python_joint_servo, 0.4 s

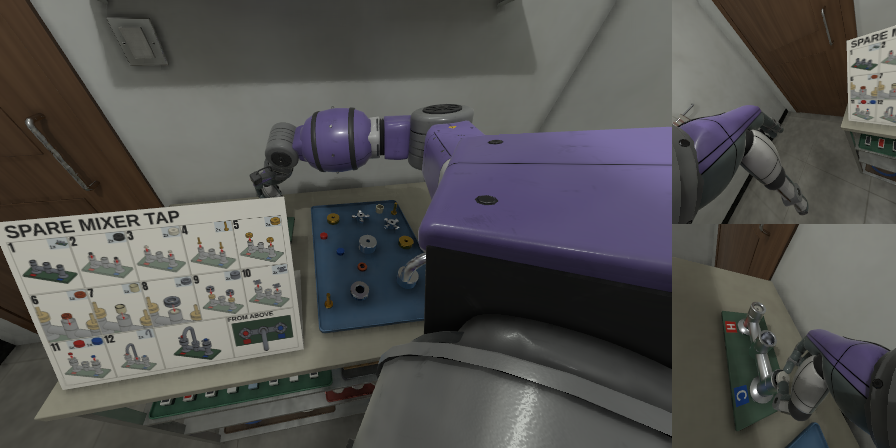R joints 101 75 -85 98 63 -58 41, 526 -409 88, -10 -2 -99, 98 -19 -9, 6, tips 18 32 106, 18 61 108, 6 44 65, -10 41 59. L joints 101 80 -39 131 84 -96 47, 402 291 319, 0 0 -100, -100 0 0, 96, tips 15 12 123, 21 -106 124, 4 -106 125, -13 -107 122. Torso joints 444. Base. Head -59 43. Camera 123 -72 484, 37 -64 -68, -86 -51 0
right.servo_j([1.754, 1.310, -1.486, 1.711, 1.104, -1.008, 0.719])
right.gripper.move(0.006)
right.move_thumb(0.018, 0.032, 0.106)
right.move_index(0.018, 0.061, 0.108)
right.move_middle(0.006, 0.044, 0.065)
right.move_ring(-0.010, 0.041, 0.059)
left.servo_j([1.756, 1.389, -0.682, 2.280, 1.470, -1.667, 0.822])
left.gripper.move(0.096)
left.move_thumb(0.015, 0.012, 0.123)
left.move_index(0.021, -0.106, 0.124)
left.move_middle(0.004, -0.106, 0.125)
left.move_ring(-0.013, -0.107, 0.122)
torso.move(0.444)
base.move(0.000, 0.000, 0.000)
head.move(-1.038, 0.742)

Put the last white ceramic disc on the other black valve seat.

right.servo_j([1.744, 1.301, -1.489, 1.695, 1.107, -1.001, 0.715])
right.gripper.move(0.005)
right.move_ring(-0.010, 0.042, 0.058)
left.servo_j([1.757, 1.386, -0.683, 2.279, 1.468, -1.668, 0.822])
head.move(-1.037, 0.742)
